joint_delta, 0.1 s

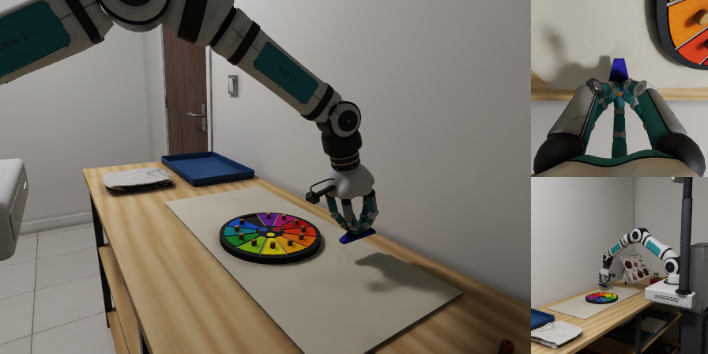R joints 13 52 70 1 40 -47, 782 -168 83, 29 -6 -95, 81 55 21, 8, tips 0 -13 147, 11 -4 148, 7 9 147, -7 9 147, -12 -4 147. Torso joints 680. Base. Camera 244 -625 386, 52 81 -28, 85 -53 3

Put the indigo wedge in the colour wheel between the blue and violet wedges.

R477416656519349379492t500506497i492503496m496493496r506493495l506502497 B500500500
